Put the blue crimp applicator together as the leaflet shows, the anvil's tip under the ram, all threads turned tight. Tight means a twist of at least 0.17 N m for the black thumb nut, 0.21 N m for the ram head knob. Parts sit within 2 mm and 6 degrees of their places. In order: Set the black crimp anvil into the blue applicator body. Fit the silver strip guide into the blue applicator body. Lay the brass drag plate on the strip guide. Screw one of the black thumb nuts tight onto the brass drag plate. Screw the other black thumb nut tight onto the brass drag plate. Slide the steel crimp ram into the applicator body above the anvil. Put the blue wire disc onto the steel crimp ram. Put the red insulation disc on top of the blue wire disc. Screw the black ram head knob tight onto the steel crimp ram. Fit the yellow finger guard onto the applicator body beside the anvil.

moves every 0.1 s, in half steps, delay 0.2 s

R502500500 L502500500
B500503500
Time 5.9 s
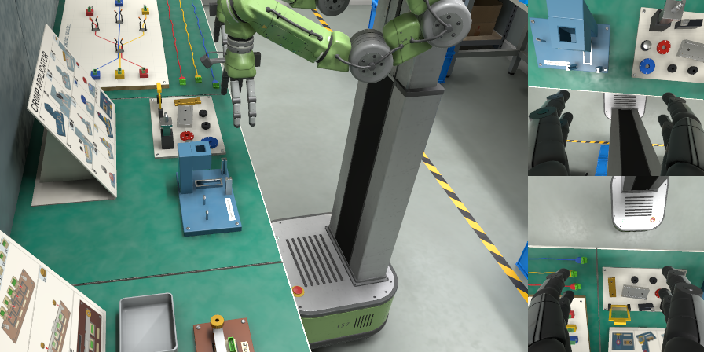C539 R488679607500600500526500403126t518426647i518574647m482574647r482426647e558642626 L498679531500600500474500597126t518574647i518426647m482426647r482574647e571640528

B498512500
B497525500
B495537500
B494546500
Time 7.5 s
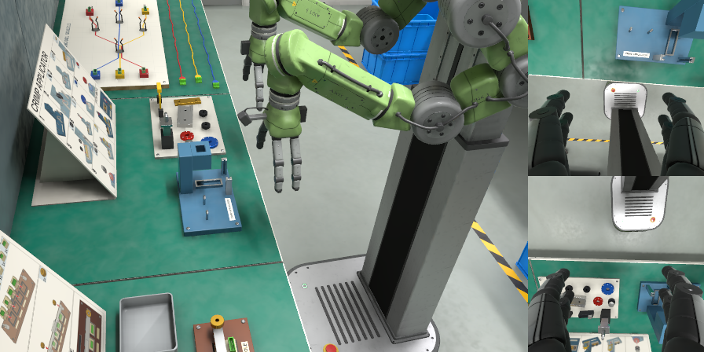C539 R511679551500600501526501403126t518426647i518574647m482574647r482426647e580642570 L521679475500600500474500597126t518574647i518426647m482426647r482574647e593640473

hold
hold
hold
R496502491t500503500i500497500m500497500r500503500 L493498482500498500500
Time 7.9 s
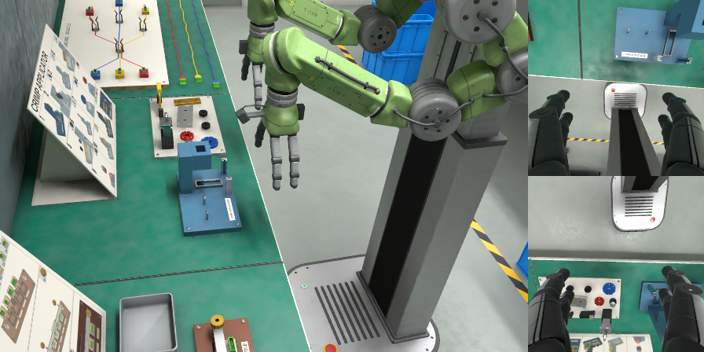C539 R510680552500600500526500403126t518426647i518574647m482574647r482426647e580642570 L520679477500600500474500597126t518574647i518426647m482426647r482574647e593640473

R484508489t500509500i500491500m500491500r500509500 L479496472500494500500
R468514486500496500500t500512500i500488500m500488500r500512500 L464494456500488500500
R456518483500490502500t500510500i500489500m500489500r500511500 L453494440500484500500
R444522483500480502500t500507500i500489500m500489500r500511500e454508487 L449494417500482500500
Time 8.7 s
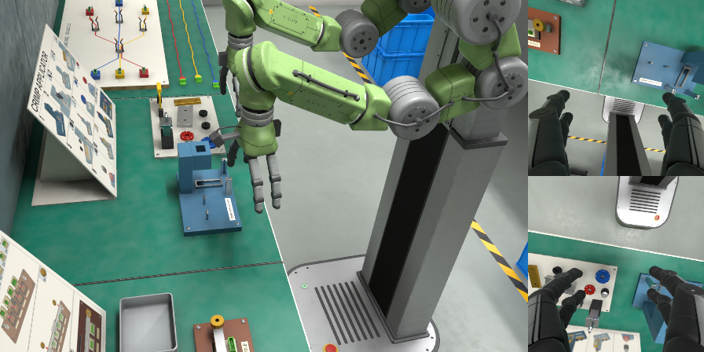C539 R495686547500600499543500409095t518443647i518554647m482554647r482446647e568644567 L507678454501600501458499591126t518574647i518426647m482426647r482574647e580638469

R412522514495436507500t500508500i500489500m500489500r500511500 L521496380498476502500
R413522526492434509500t500509500i500489500m500489500r500511500 L542498386498476502500
R416524535492432509500t500509500i500488500m500488500r500512500 L556498389498476500500
R420524544493432507500t500509500i500488500m500488500r500512500 L569498395498474500500
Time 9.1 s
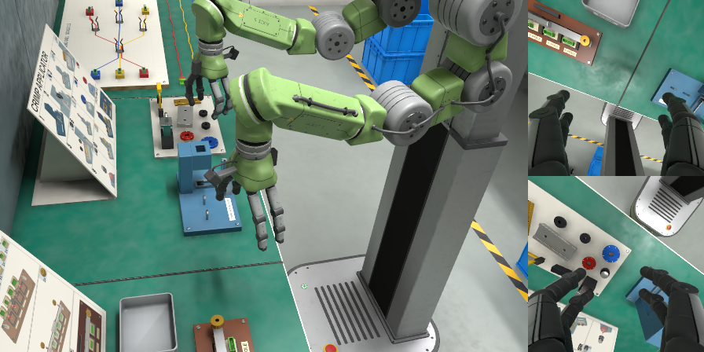C539 R477691547498600496577499436074t518451647i518541647m482541647r482459647e554645564 L507677428500600501443499582126t518574647i518426647m482426647r482574647e574636462

R423526550493432507500t500509500i500487500m500487500r500513500 L577498399498474500500
R428530555493434505500t500511500i500494500m500494500r500506500 L583500406498476500500
R434534558493438505500t500512499i500494499m500494499r500506499 L584498414498476500500
R442536558495446503500t500513500 L581498428498478500500
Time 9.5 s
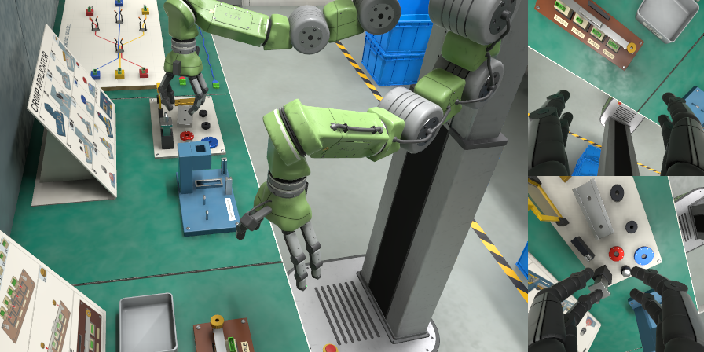C539 R460697556499599488598499479048t518463647i518527647m482527647r482473647e539643566 L521677406500600501429499570126t518574647i518426647m482426647r482574647e577635455

R451536556495454503500t500506498i500488497m500488497r500512497 L572500443498482498500
R462534548495462503500t500501500i500499500m500499500r500501500 L557500460498488498500
R472532539497472504500t500502500i500499500m500499500r500501500 L540498473498490498500
R484528528500480502500t500511498i500490497m500490497r500510497 L521498486
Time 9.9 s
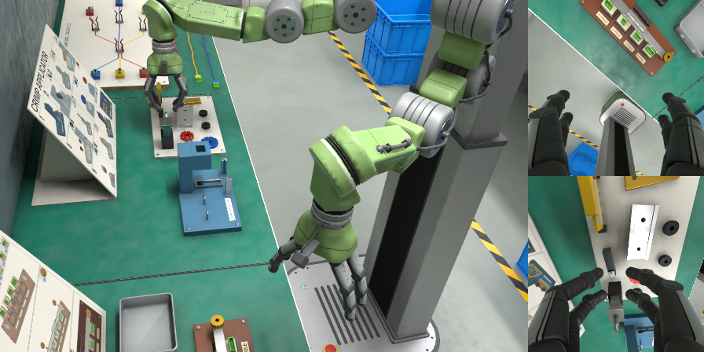C539 R448705567504599484599499516028t518475646i518519645m482519645r482481645e524639571 L537677392500600501419499559126t518574647i518426647m482426647r482574647e581635451

R491522517500486502500t500501501i500503501m500503501r500497501
R496512509t500499500i500504501m500504501r500496501
Rt500496501
hold
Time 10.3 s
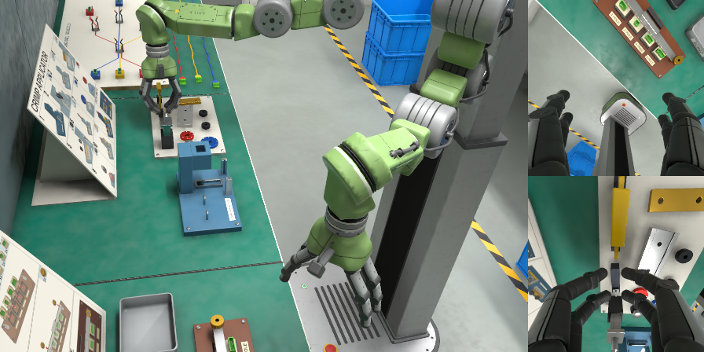C539 R445710572505599484595500530022t518480646i518517645m482517645r482483645e518637574 L540677389500600500418500557126t518574647i518426647m482426647r482574647e582635450

hold
hold
hold
R504500501
hold
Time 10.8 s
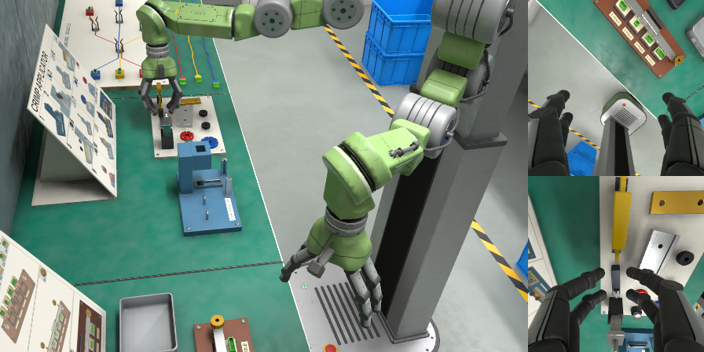C539 R445710572505599484595500530029t518477646i518522646m482523646r482477646e518638574 L540677389500600500418500557126t518574647i518426647m482426647r482574647e582635450

L504498503
hold
hold
hold
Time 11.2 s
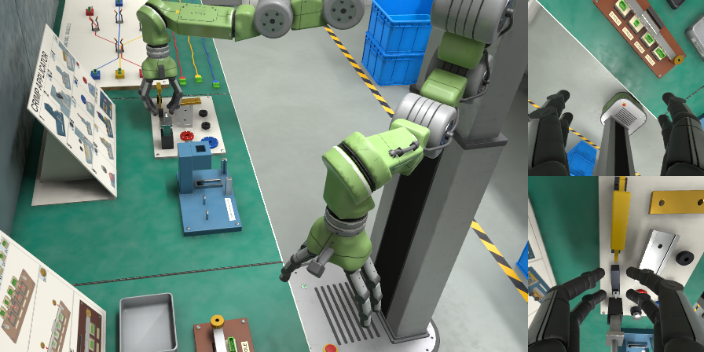C539 R445711572505599484595500530029t518477646i518523646m482523646r482477646e518638574 L540677389500600500418500557126t518574647i518426647m482426647r482574647e582635450

R500506502494504499500t500501500i500498500m500498500r500502500
R498512502488508498500t500506499i500491498m500491498r500509498
R495522503486510497500t500501500i500498500m500498500r500502500
R495530503488510498500t500506498i500491497m500491497r500509497
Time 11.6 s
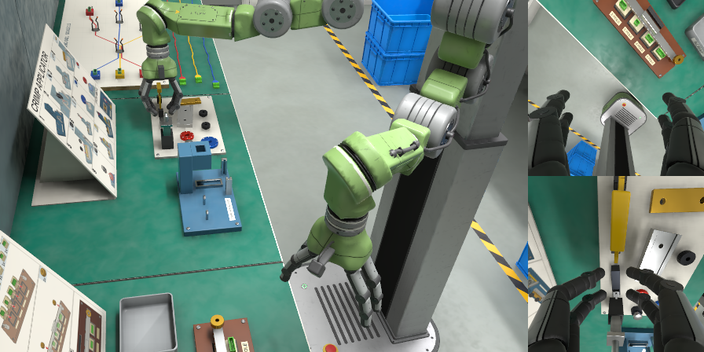C539 R445712573505598481596500528028t518478646i518522646m482522646r482478646e517638574 L540677389500600500418500557126t518574647i518426647m482426647r482574647e582635450

R500530502t500498501i500503501m500503501r500497501
R502522500498504500500
R502510500
Ri500503501m500503501r500497501
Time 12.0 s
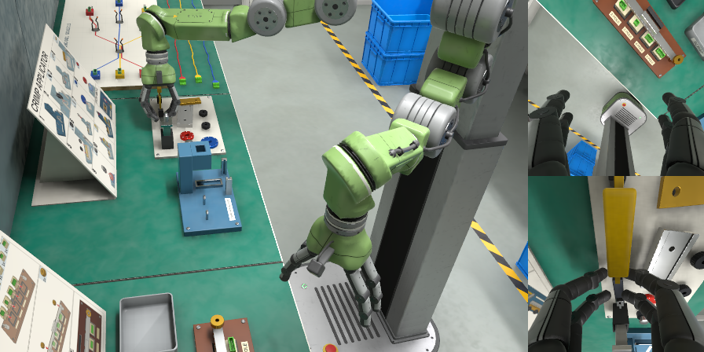C539 R444718573506597475597500523020t518481646i518517645m482517645r482483645e514638577 L540677389500600500418500557126t518574647i518426647m482426647r482574647e582635450

hold
hold
Rt500506500i500494500m500494500r500506500
R502500500t500511500i500489500m500489500r500511500
Rt500507498i500489497m500489497r500511497
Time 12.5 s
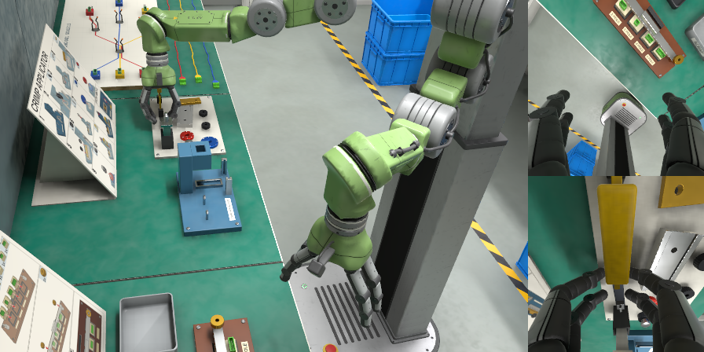C539 R444718573505597475598500522026t518479647i518521647m482521647r482479647e514639577 L540677389500600500418500557126t518574647i518426647m482426647r482574647e582635450

Rt500513493i500479490m500478490r500521490
Rt500519488i500471481m500469480r500531480
Rm500468480r500531481
Rt500512494i500483490m500471483r500528484
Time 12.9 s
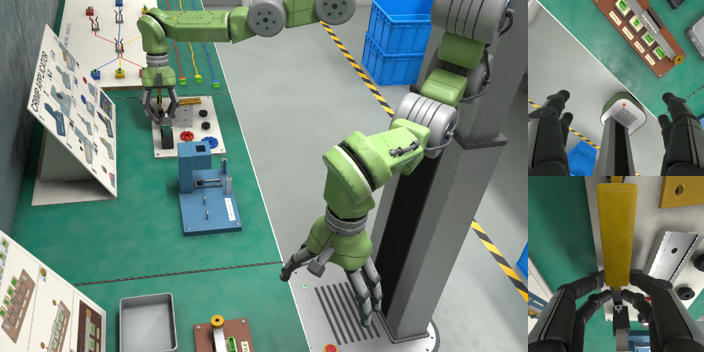C539 R444719573505597475598500522000t518492643i518504642m482514646r482487646e514639577 L540677389500600500418500557126t518574647i518426647m482426647r482574647e582635450

Rt500505497i500493496m500483491r500516492
Rt500498500i500502501m500492497r500507497
Rt500491503i500512505m500502501r500497501
Rt500491503i500513505m500503501r500496502
Rt500497501i500504501m500497499r500502499
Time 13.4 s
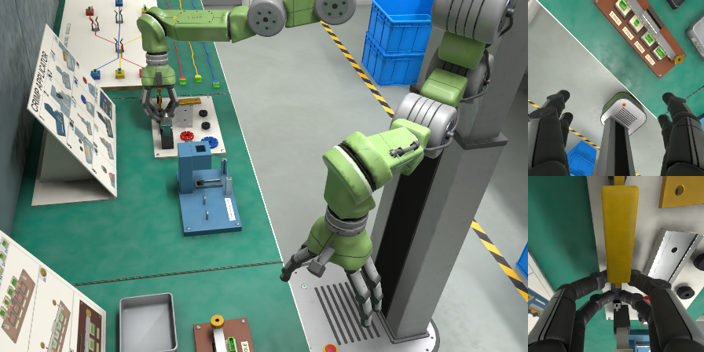C539 R443718573505597474598501522000t518491642i518504641m482511644r482490644e514638577 L540677389500600500418500557126t518574647i518426647m482426647r482574647e582635450

Rt500514494i500482491m500481491r500518491
Rt500525487i500467480m500468481r500531481
Rt500521489i500472483
Rt500513493i500482489m500472484r500528484
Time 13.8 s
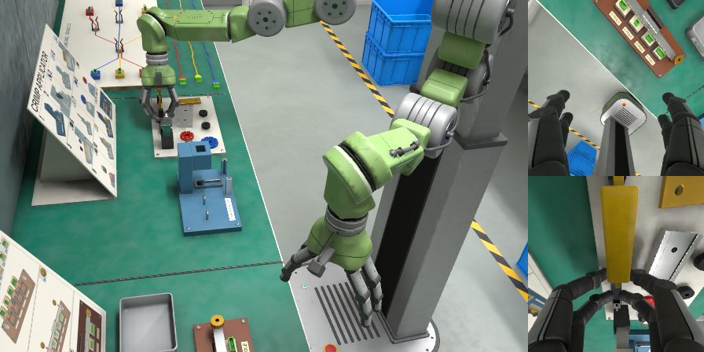C539 R443718573505597474598501522005t518488644i518509643m482511644r482490644e514638577 L540677389500600500418500557126t518574647i518426647m482426647r482574647e582635450

Rt500506497i500491495m500480490r500520490
Rt500499500i500500501m500489496r500511496
Rt500493502i500510504m500499500r500501500
Rt500491503i500512505m500501501r500498501
hold
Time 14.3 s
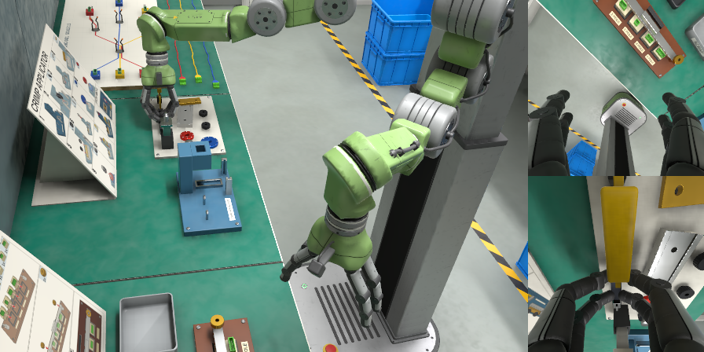C539 R443718573505597474598501522000t518491643i518504641m482511644r482490644e514638577 L540677389500600500418500557126t518574647i518426647m482426647r482574647e582635450

Rt500506497i500492496m500488495r500511495
Rt500520490i500474485m500475486r500525486
Rt500524488i500468480m500469481r500531481
Rt500516492i500478486
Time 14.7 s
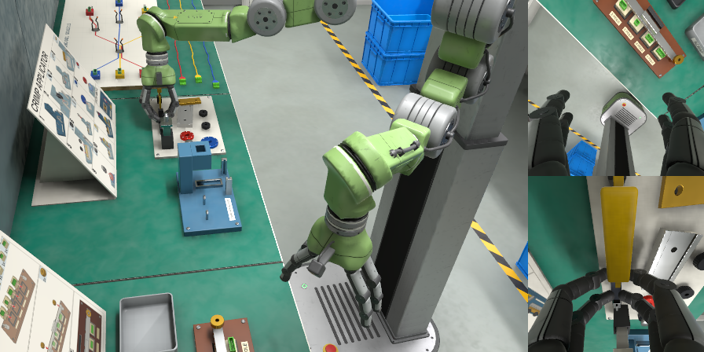C539 R443718573505597474598501522005t518488643i518509643m482510644r482490644e514638577 L540677389500600500418500557126t518574647i518426647m482426647r482574647e582635450

Rt500509496i500487493m500476487r500524487
Rt500502499i500496498m500484493r500515493
Rt500495502i500505503m500494498r500506498
Rt500490503i500512505m500502501r500498501
Rt500491503
Rt500504498i500495497m500488495r500511495
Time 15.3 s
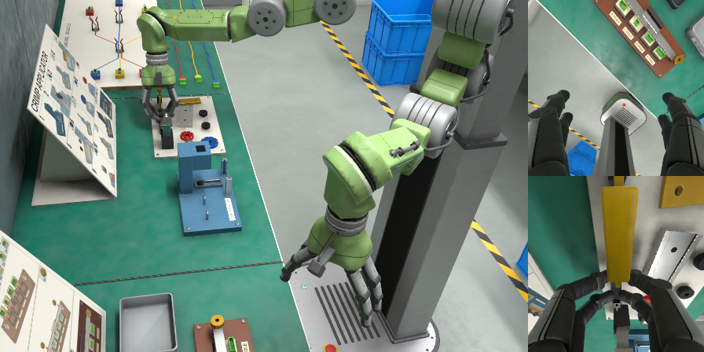C539 R443718573505597474598501522000t518491642i518504641m482511644r482490644e514638577 L540677389500600500418500557126t518574647i518426647m482426647r482574647e582635450

Rt500519491i500476486m500475486r500524486
Rt500524488i500469481m500469481r500531481
Rt500516492i500478487
Rt500509495i500487493m500476486r500524487
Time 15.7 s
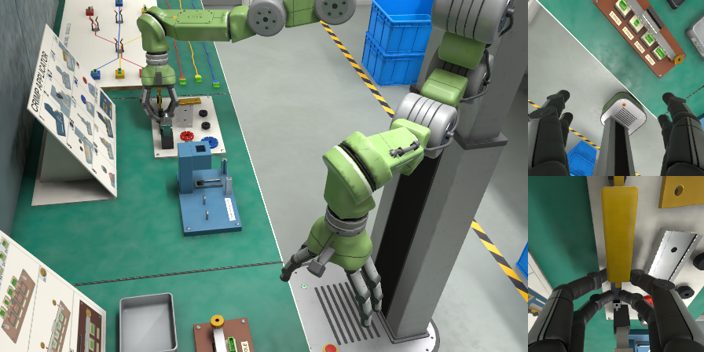C539 R443718573505597474598501522000t518492642i518504640m482511644r482490644e514638577 L540677389500600500418500557126t518574647i518426647m482426647r482574647e582635450

Rt500502499i500496499m500484493r500515493
Rt500495502i500505503m500494498r500506498
Rt500490503i500513505m500501501r500498501
Rt500491503
Rt500504498i500495497m500488495r500511495
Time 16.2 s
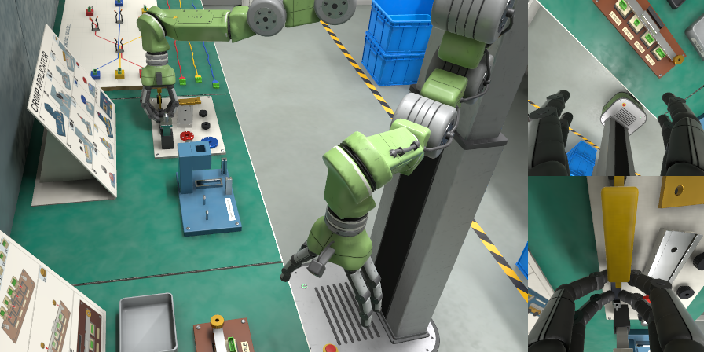C539 R443718573505597474598501522000t518490643i518505642m482511644r482490644e514638577 L540677389500600500418500557126t518574647i518426647m482426647r482574647e582635450

Rt500519491i500475486m500475486r500524486
Rt500524487i500468480m500469480r500531480
Rt500516491i500478486
Rt500509496i500488494m500476487r500524487
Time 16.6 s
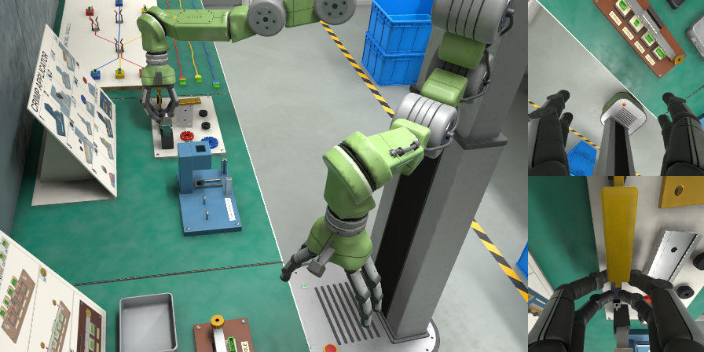C539 R443718573505597474598501522000t518492641i518503640m482510644r482490644e514638577 L540677389500600500418500557126t518574647i518426647m482426647r482574647e582635450

Rt500502499i500497499m500484493r500515493
Rt500495502i500506503m500494498r500506498
Rt500490504i500513506m500501501r500498501
Rt500491503i500512505
Rt500504498i500495497m500488495r500511495
Rt500519491i500475486m500475486r500524487
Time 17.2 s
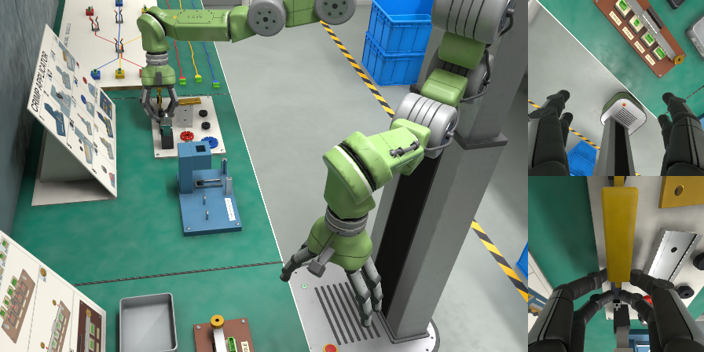C539 R443718573505597474598501522009t518486644i518511644m482511645r482490644e514638577 L540677389500600500418500557126t518574647i518426647m482426647r482574647e582635450

Rt500524488i500468480m500469480r500531481
Rt500516491i500478486
Rt500509495i500488493m500476486r500524487
Rt500502499i500497499m500484493r500515493
R504494501t500495502i500506503m500494498r500506498
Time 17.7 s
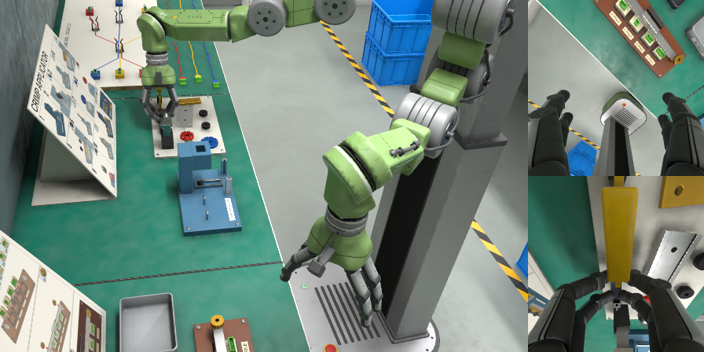C539 R443718573505597474598501522000t518493641i518503640m482510644r482490644e514638577 L540677389500600500418500557126t518574647i518426647m482426647r482574647e582635450

R504478501t500490504i500513506m500502501r500498501
R506468491i500512505m500502500
R511472474t500504498i500495497m500488494r500511495
R516498469t500519490i500475485m500474485r500525485
R510522482t500496502i500504503m500504503r500497503
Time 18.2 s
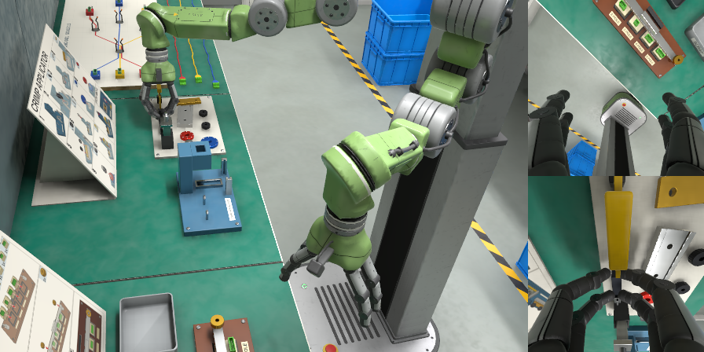C539 R444714572505597475598501522013t518484645i518513645m482511645r482490645e516638577 L540677389501600500418500557126t518574647i518426647m482426647r482574647e582635450

R505528495t500493504i500509506m500505504r500495504
R502518500t500493505i500509506m500505504
R506518501t500499502i500505504
Rt500502501
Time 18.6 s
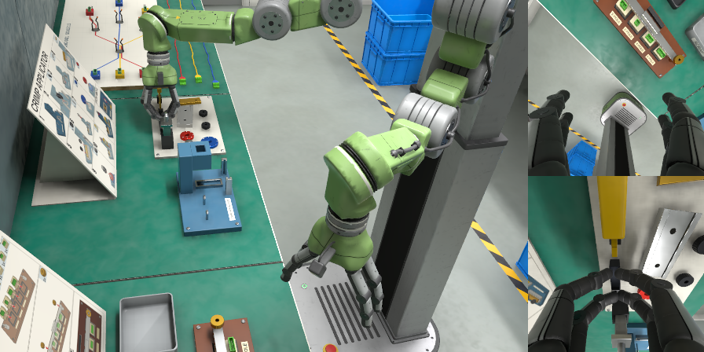C539 R445715568505597475598501522005t518486645i518507643m482510646r482497642e517640575 L541677389500600500418500557126t518574647i518426647m482426647r482574647e582635450

Rt500504500i500504504m500499500
Rt500503499i500503502m500495498r500495503
R506520501t500512494i500489496m500480491r500510497
R508522502t500516492i500483492m500475487r500516493
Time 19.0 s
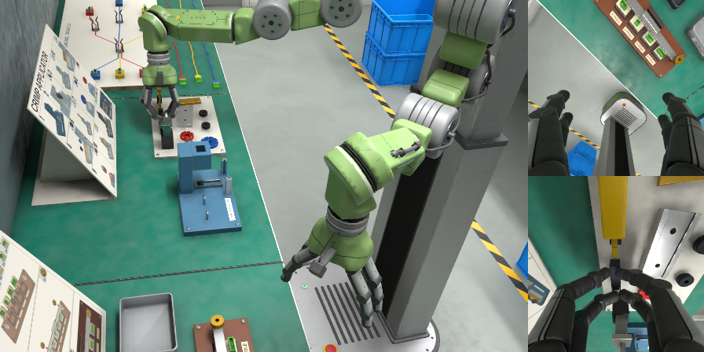C539 R445715568505597475598501522004t518486647i518506643m482511647r482497642e517639575 L541677389500600500418500557126t518574647i518426647m482426647r482574647e582635450

R510526502t500515493i500482491m500476487r500517492
R514528503t500509496i500489495m500481490r500511496 L500498502
R500500502500500500500
R498502500t500510496i500488495m500479490r500512496
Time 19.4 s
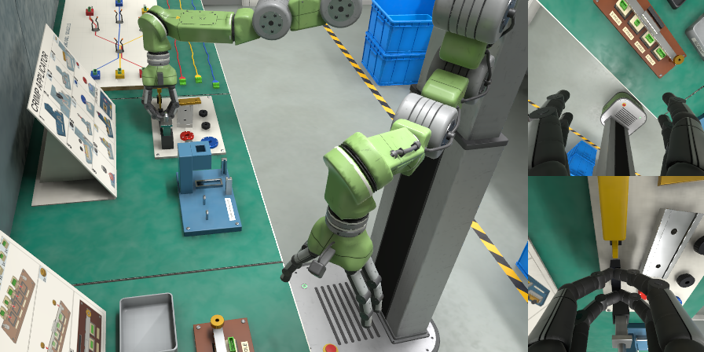C539 R445715568504597474598501522000t518492644i518503642m482508645r482499641e517640575 L541677389500600500418500557126t518574647i518426647m482426647r482574647e582635450

Rt500511495i500487494m500478489r500513494
R502504500500500498500t500512494i500485492m500477487r500515493
Rt500513494i500484492m500476487
hold
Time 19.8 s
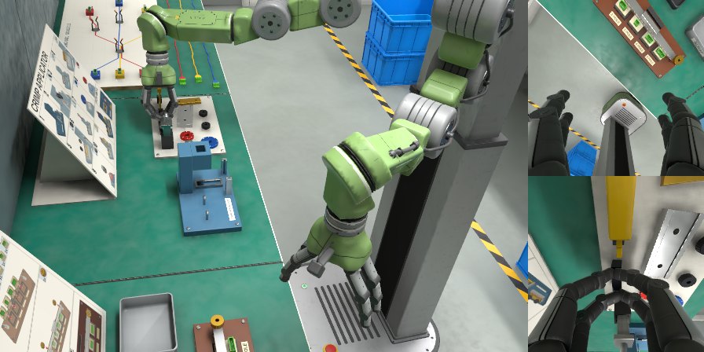C539 R444715568504597474598502522000t518492644i518503642m482509646r482499642e517640575 L540677389501600500418500557126t518574647i518426647m482426647r482574647e582635450

Rt500496502i500508504m500501500r500491505
R502500500t500498501i500504503m500497499r500494503
R502500500t500499500i500504502
Ri500502501r500496502
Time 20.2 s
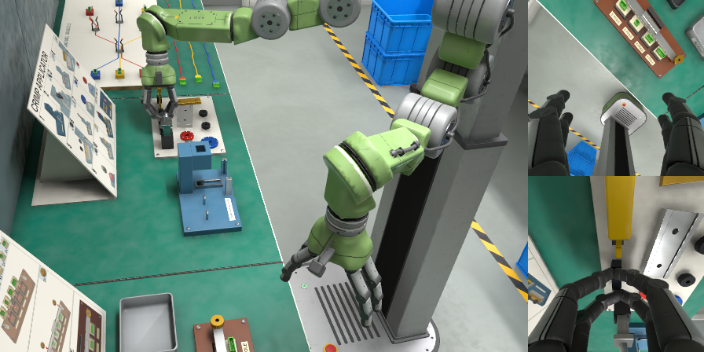C539 R444715568505597474598501522000t518492645i518503643m482509646r482499642e516639575 L540677389500600500418500557126t518574647i518426647m482426647r482574647e582635450

Rr500498501
Rt500501500i500501501
Rt501500500i500502501m500498499r500496502
Rt500495501i500508502m500505500r500490503
Rt500489501i500516503m500512500r500483503
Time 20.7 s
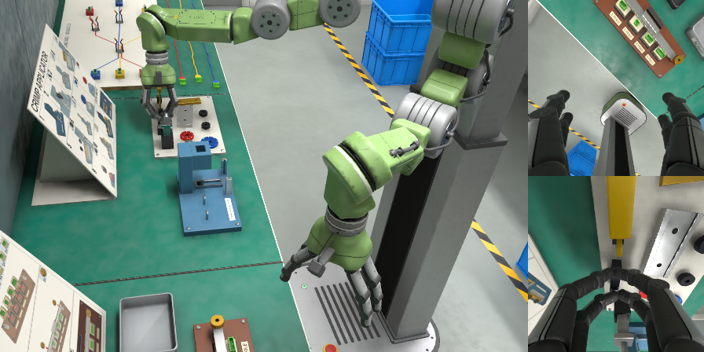C539 R444715568505597475598501522000t518490646i518505644m482509646r482496643e516639575 L540677389500600500418500557126t518574647i518426647m482426647r482574647e582635450

Rt500488501i500518503m500513500r500481503
Ri500517502r500481503
Ri500510501r500483503
Ri500503500r500484504
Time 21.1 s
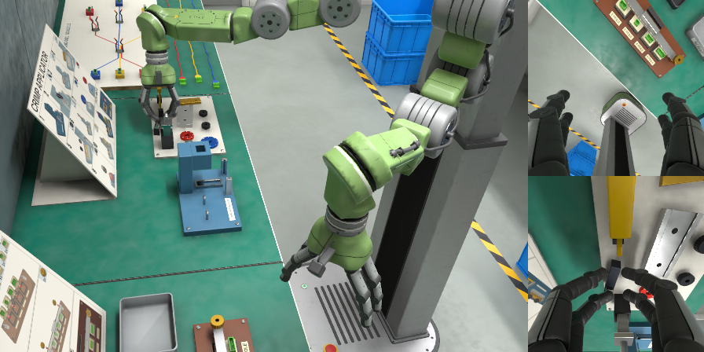C539 R444714568505597474598501522023t519479647i518518646m482520646r482487644e516639575 L540677389500600500418500557126t518574647i518426647m482426647r482574647e582635450

Rr500486503
R502498500i500499500r500493502
R504488499r500499501
R502472502i500499500r500503500
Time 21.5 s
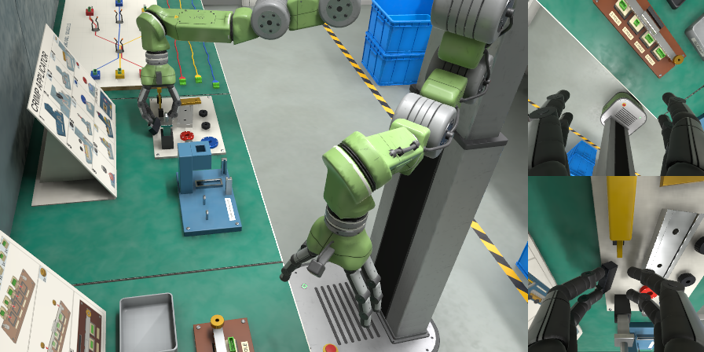C539 R444715568505597474598501522031t519477647i518524647m482523646r482469647e516639575 L540677389501600500418500557126t518574647i518426647m482426647r482574647e582635450

R500458510502498500500r500507499
R497462524506498501500r500507499
R492484539512500502500r500506499
R491500545512500502500
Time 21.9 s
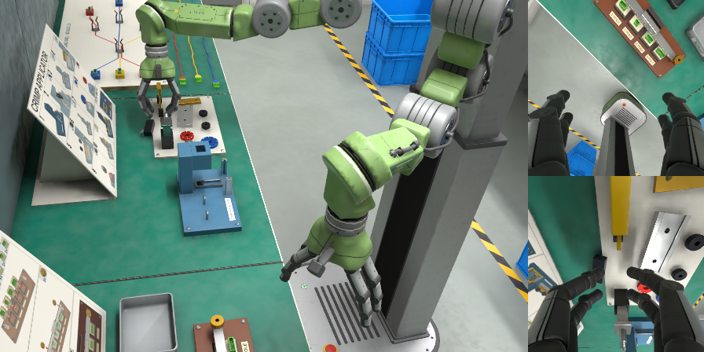C539 R444709569505597476597501523030t519477647i518523647m482523646r482473647e517638575 L540677389500600500418500557126t518574647i518426647m482426647r482574647e582635450

R492506539510500502500
R495504526506500501500
hold
R504498503502500500500
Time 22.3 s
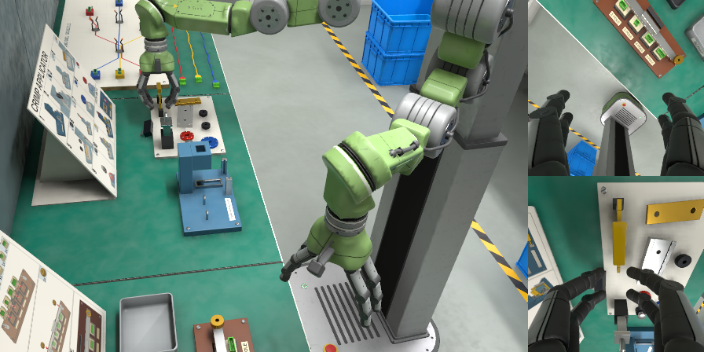C539 R442709577503598483597501522030t519477647i518523647m482523646r482477647e516637576 L540677389501600500418500557126t518574647i518426647m482426647r482574647e582635450

hold
hold
R499500494498512500500t500495500i500505500m500506500r500495500
R496500487496526499500t500489500i500511500m500511500r500489500
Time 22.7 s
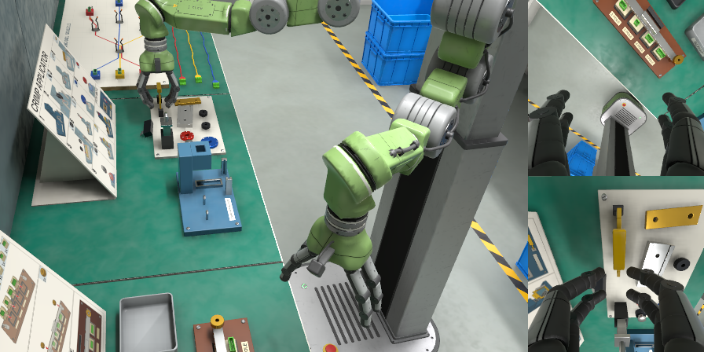C539 R442709578503599484597500522030t519477647i518523647m482523646r482477647e516637577 L540677389500600500418500557126t518574647i518426647m482426647r482574647e582635450

R495500483494544499500t500484500i500516500m500516500r500484500
R494500478492558500500t500486500i500515500m500515500r500485500
R492500478491574502500m500510500
R488500477489584504500
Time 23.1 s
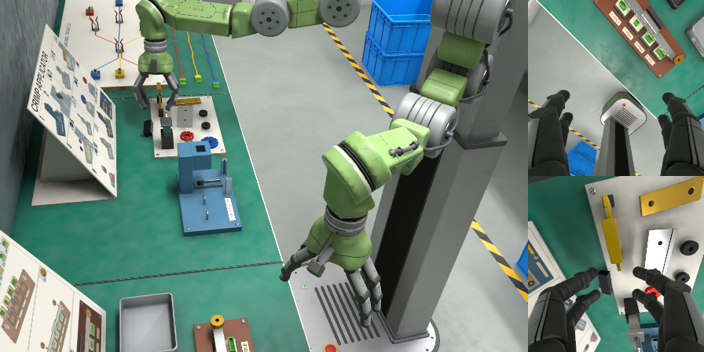C539 R441709575500598480600500499054t519464647i518535647m482535647r482465647e516638576 L540677389501600500418500557126t518574647i518426647m482426647r482574647e582635450

R486500477489590506500
R486500477489592506500
R486500479490592508500
R484502479492590511500
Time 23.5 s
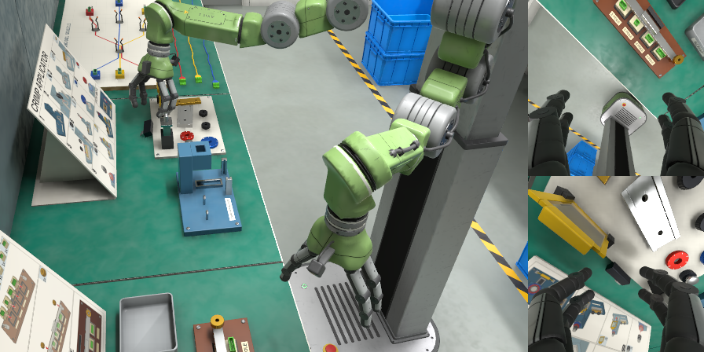C539 R437709570484596479582501442067t519459647i518542647m482542647r482458647e523645575 L540677389500600500418500557126t518574647i518426647m482426647r482574647e582635450

R484502479494580511500
R486502479496568509500
R489504484497552507500
R492508488497536504500
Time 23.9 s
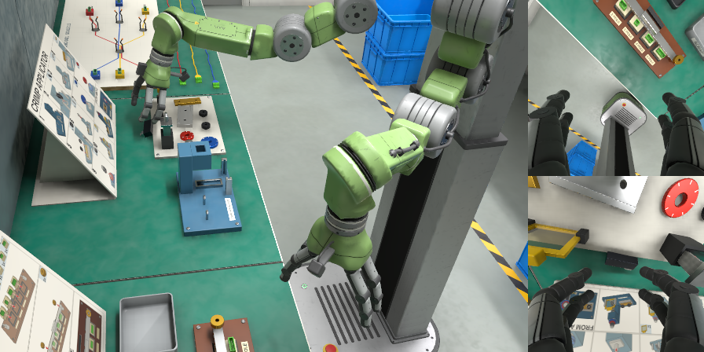C539 R433709566467594489534501406067t519458647i518542647m482542647r482458647e530651570 L540677389501600500418500557126t518574647i518426647m482426647r482574647e582635450

R495502495500520502500
R500500500
hold
hold
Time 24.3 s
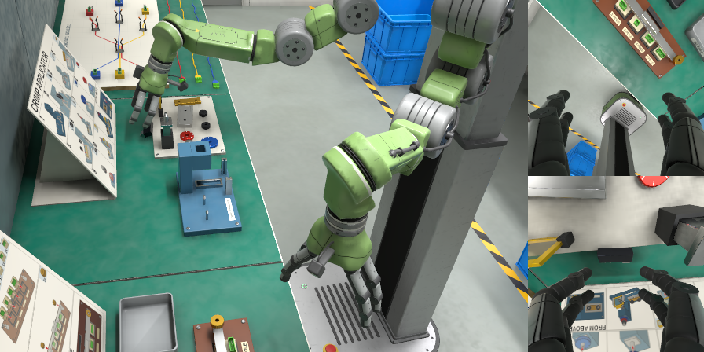C539 R431711564463593496512501401067t519458647i518542647m482542647r482458647e531653568 L540677389501600500418500557126t518574647i518426647m482426647r482574647e582635450

R504508501500498502500
R506520501500496500500
R506532501500496500500
R502536500
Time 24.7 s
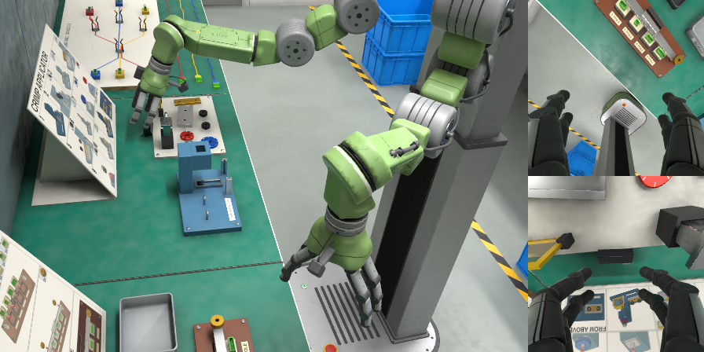C539 R432712564463593496513501401067t519458647i518542647m482542647r482458647e532653568 L540677389500600500418500557126t518574647i518426647m482426647r482574647e582635450

R504534501500498500500
R502524500
R502512500
hold
